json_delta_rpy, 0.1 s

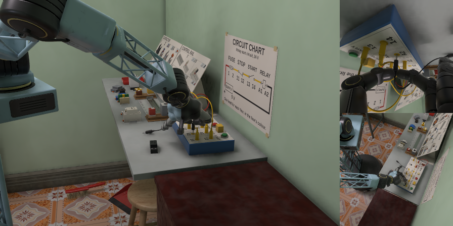R 588 -325 94, 62 37 -68, -54 84 -4, 3, tips 0 -16 158, 30 106 171, 0 10 161, -30 94 177. Camera -226 -1225 565, 58 74 -34, 79 -62 0

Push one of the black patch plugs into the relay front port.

{"arm": {"position": {"x": 0.0, "y": -0.2, "z": -1.7}, "grip": 0.00}}
